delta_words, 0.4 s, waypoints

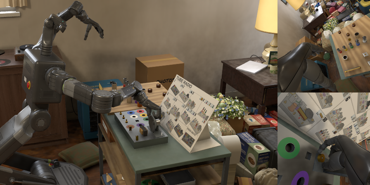R 93 943 1786, 5 92 -39, 99 -1 11, 7, tips 0 32 125, 30 62 125, 7 45 70, -9 41 62, -21 40 56. L -290 602 2330, 0 100 0, -88 0 -47, 96, tips 15 12 123, 21 -106 124, 4 -106 125, -13 -107 122, -28 -104 102. Base. Camera 1006, 0 39 92, 100 -1 0

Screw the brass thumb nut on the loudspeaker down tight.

R down 2 tipaway 0 close 7t515513498i492486496m500500500r500500500l500500500 L down 1 away 1 tipaway 0 B500500500
